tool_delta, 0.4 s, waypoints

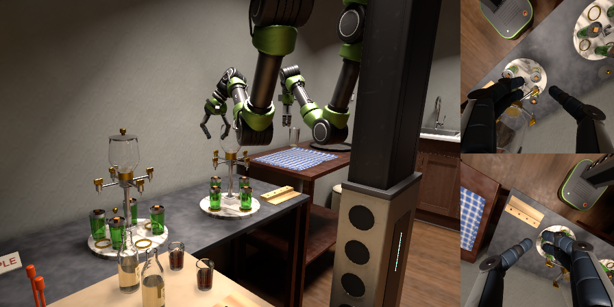R 272 202 1486, 0 100 0, -17 0 -99, 15, tips 0 -16 145, 12 16 147, -12 15 147. L -55 230 1260, 0 100 1, -100 0 -3, 38, tips 0 27 144, 12 -28 145, -12 -29 146. Base. Camera 608, 0 23 97, 100 -2 0

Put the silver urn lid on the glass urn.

R500501500500500500499t500500500i500499500m500500500 L616553631500500483508t500506501i500497501m500498501 B500500500
